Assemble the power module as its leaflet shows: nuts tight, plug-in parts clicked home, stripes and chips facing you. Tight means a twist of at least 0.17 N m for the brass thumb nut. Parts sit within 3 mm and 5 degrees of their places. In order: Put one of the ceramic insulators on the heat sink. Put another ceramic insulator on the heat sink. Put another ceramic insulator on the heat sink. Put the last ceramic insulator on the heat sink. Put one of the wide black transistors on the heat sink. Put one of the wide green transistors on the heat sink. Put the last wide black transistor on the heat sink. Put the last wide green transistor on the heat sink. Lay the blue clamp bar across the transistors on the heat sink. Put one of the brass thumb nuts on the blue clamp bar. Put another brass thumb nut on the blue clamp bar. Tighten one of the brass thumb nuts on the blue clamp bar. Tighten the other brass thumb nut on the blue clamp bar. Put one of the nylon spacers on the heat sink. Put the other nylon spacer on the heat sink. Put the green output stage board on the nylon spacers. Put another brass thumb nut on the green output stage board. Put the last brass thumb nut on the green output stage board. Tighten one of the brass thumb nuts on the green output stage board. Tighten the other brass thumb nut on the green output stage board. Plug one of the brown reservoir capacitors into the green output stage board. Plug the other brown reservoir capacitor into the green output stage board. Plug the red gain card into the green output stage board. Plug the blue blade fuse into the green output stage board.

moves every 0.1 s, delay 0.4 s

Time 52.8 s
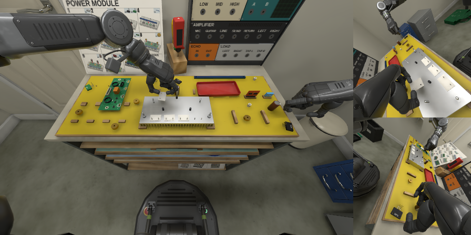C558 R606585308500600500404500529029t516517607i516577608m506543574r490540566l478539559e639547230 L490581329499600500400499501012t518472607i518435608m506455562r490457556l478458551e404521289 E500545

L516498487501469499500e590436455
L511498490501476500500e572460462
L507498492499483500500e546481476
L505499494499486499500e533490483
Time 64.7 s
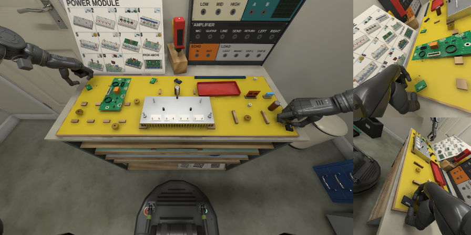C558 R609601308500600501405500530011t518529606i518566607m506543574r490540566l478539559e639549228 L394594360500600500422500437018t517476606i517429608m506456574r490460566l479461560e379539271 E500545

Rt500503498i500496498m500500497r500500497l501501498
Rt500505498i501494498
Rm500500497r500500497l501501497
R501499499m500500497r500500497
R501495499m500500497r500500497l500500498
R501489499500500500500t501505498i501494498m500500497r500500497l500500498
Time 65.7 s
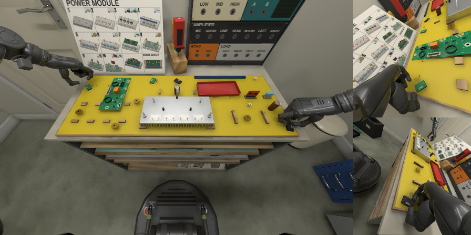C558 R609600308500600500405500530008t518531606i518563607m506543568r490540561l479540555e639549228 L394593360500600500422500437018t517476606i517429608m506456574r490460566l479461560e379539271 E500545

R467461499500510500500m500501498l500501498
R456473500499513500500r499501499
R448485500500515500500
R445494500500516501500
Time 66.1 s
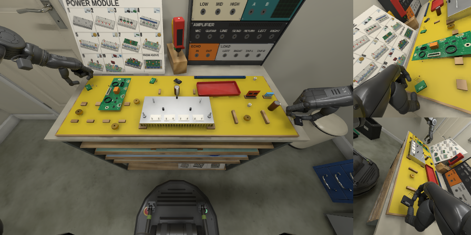C558 R607586308500600501405500532008t518531606i518563608m506543565r490541558l479541553e639548228 L394593360500600500422500437018t517476606i517429608m506456574r490460566l479461560e379539271 E500545

R443498500500517501500i501494497m500501499r500502499
R443499500500517501500
R444499499501517501500
R444499499500517501500e492484535 Le500500500
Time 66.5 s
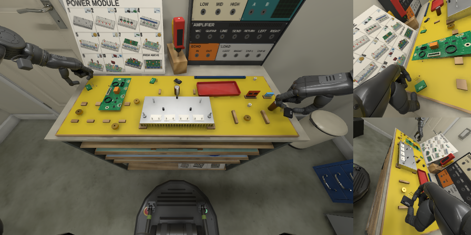C558 R588577308501600500413501550008t518531606i518563608m506544563r490542556l478542551e639547229 L394593360500600500422500437018t517476606i517429608m506456574r490460566l479461560e379539271 E500545

R444499500500517500500e488478543
R444498500500517500500e481474552
R444499499500517501500e475474555
R445499499501517501500e464473559
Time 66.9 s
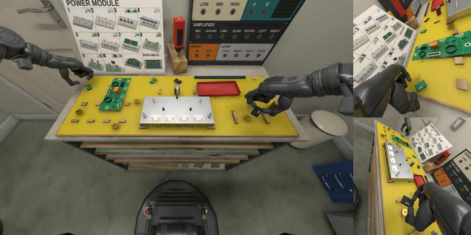C558 R567577308501600500426500567008t518531606i518563608m506545562r490543556l478542551e638544238 L394593360500600500422500437018t517476606i517429608m506456574r490460566l479461560e379539271 E500545

R444499500501517501500e453471561
R443499500500517501500e444472560
R444499500500517501500e436474554
R444499499500517500500e429475547
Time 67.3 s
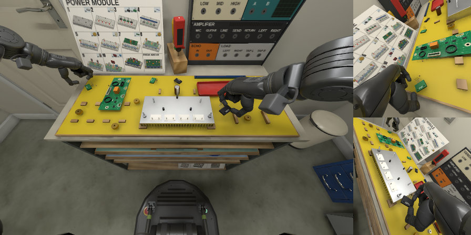C558 R541577308501600500447501585008t518531606i518563608m506545562r490543556l478542551e630534259 L394593360500600500422500437018t517476606i517429608m506456574r490460566l479461560e379539270 E500545

R445499499500517500500e425478538
R445501499501517501500e424484530
R446506499500516501500e425492523
R453513499500514500500e433500517
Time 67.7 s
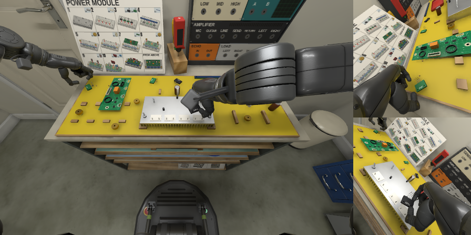C558 R517577309500600500469500595008t518531606i518563608m506545562r490543556l478542551e608522283 L394593360500600500422500437018t517476606i517429608m506456574r490460566l479461560e379539270 E500545

R466523499500510500500e448508512
R481526499501506501500
R494519500
R500511499
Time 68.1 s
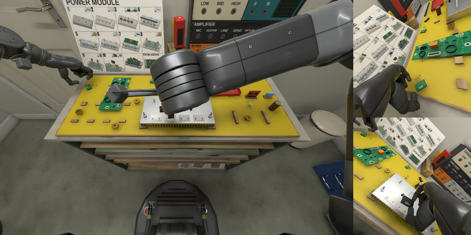C558 R494578309500600500492501600008t518531606i518563608m506545562r490543556l478542551e576515296 L394593359500600500422500437018t517476606i517429608m506456574r490460566l479461560e379539270 E500545

R501504499500500500500
hold
hold
hold
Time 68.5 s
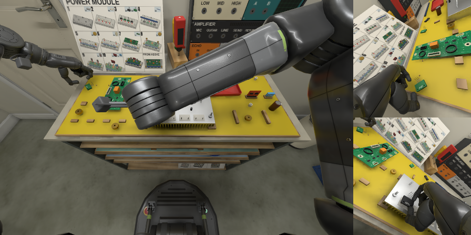C558 R486588309500600500500500600008t518531606i518563608m506545562r490543556l478542551e562518300 L394593359500600500422500437018t517476606i517429608m506456574r490460566l479461560e379539270 E500545

hold
hold
R503499499
hold
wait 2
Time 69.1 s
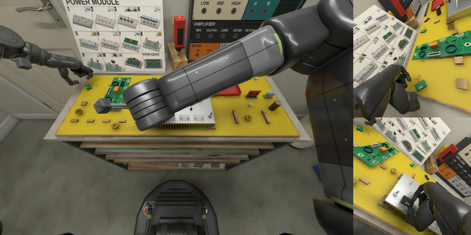C558 R486588309500600500500500600008t518531606i518563608m506545562r490543556l478542551e561519300 L394593359500600500422500437018t517476606i517429608m506456574r490460566l479461560e379539270 E500545

R502498500500502503500
R502499500499503506500
R502500499
R501501499
R501502499
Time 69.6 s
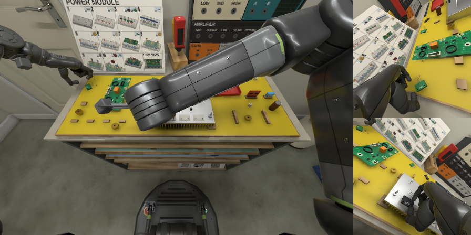C558 R487589309500600500500500600008t518531606i518563608m506545562r490543556l478542551e562519300 L394593359500600500422500437018t517476606i517429608m506456574r490460566l479461560e379539270 E500545

R501502499t499505498i501493496
R501502499
hold
R501501499
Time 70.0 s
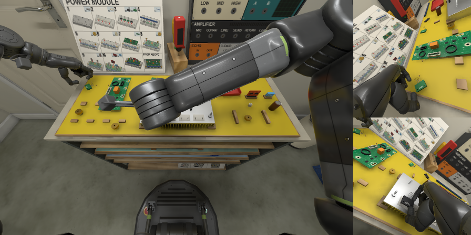C558 R487589309495600499502501600008t518531606i518563608m506545562r490543556l478542551e564520301 L394593359500600500422500437018t517476606i517429608m506456574r490460566l479461560e379539270 E500545

hold
R501499499
hold
L501499499
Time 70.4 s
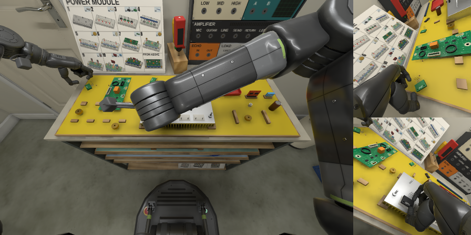C558 R487590309495600499502501600009t518530607i518563608m506545562r490543556l478542551e564521301 L394593359500600500422500437018t517476606i517429608m506456574r490460566l479461560e379539270 E500545

R501501499 L501505499
R501503499 L502512499
R501504499 L501514499
L501512498
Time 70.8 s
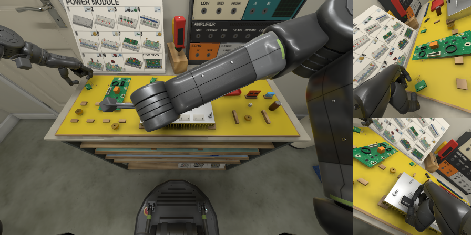C558 R487590309495600499502501600009t518530607i518563608m506545562r490543556l478542551e564521301 L394593359500600500422500437018t517476606i517429608m506456574r490460566l479461560e379539270 E500545

L501508499
L501505499
L501501499
L501500499
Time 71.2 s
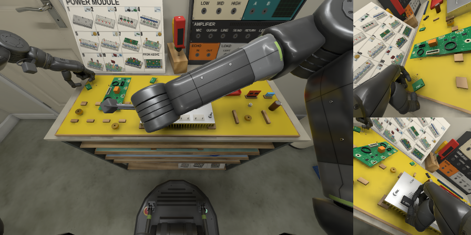C558 R487591309495600499502501600009t518530607i518562608m506545562r490543556l478542551e563522301 L394598359500600500422500437018t517476606i517429608m506456574r490460566l479461560e379541270 E500545

hold
hold
Rt500503499i501497499 Lt501495500i500504501
Rt500501500i500500501
Rt500499500i500501500 Li501505501
